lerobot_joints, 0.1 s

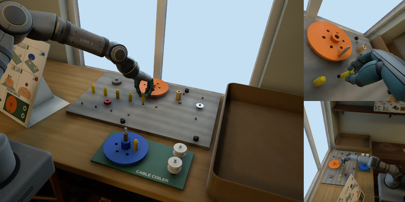R joints -18 55 -50 87 35 24 16, 580 -202 66, 0 1 -100, 63 -78 -1, 8, tips 13 29 105, 20 51 105, 5 48 106. Torso joints 574. Base. Camera -211 -500 613, 78 26 -56, 34 -94 4
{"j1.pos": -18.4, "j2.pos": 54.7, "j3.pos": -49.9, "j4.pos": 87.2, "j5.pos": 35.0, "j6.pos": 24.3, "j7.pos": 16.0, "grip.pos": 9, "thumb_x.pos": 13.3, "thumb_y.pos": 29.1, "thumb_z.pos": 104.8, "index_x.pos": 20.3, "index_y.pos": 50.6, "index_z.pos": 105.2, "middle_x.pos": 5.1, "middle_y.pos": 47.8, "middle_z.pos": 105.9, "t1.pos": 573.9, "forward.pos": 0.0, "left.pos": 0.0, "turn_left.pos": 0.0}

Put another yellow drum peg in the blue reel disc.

{"j1.pos": -25.8, "j2.pos": 48.9, "j3.pos": -58.7, "j4.pos": 98.1, "j5.pos": 32.8, "j6.pos": 25.8, "j7.pos": 21.4, "grip.pos": 0, "thumb_x.pos": 12.9, "thumb_y.pos": 33.8, "thumb_z.pos": 103.7, "index_x.pos": 19.9, "index_y.pos": 48.5, "index_z.pos": 104.6, "middle_x.pos": 5.2, "middle_y.pos": 44.1, "middle_z.pos": 104.7, "t1.pos": 573.9, "forward.pos": 0.0, "left.pos": 0.0, "turn_left.pos": 0.0}
